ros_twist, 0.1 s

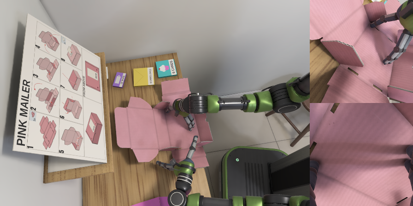R 581 -179 837, 4 8 -100, -85 53 1, 126, tips 0 -75 145, 12 74 147, -12 74 146. L 588 -5 909, 32 -81 -49, -73 -54 41, 126, tips 0 103 127, 12 -102 129, -12 -101 129. Base. Camera 603 267 1966, 9 -42 -90, -99 -10 -5

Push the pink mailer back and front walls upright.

right_twist: {linear: {x: 0.000, y: 0.000, z: 0.000}, angular: {x: 0.00, y: 0.00, z: 0.00}}
right_gripper: {position: 0.117}
right_thumb: {thumb_x: 0.000, thumb_y: 0.000, thumb_z: 0.000}
right_index: {index_x: 0.000, index_y: 0.000, index_z: 0.000}
right_middle: {middle_x: 0.000, middle_y: 0.000, middle_z: 0.000}
left_twist: {linear: {x: 0.007, y: -0.017, z: -0.011}, angular: {x: 0.00, y: 0.00, z: 0.00}}
left_gripper: {position: 0.126}
left_thumb: {thumb_x: 0.000, thumb_y: 0.000, thumb_z: 0.000}
left_index: {index_x: 0.000, index_y: 0.000, index_z: 0.000}
left_middle: {middle_x: 0.000, middle_y: 0.000, middle_z: 0.000}
cmd_vel: {linear: {x: 0.000, y: 0.000}, angular: {z: 0.00}}
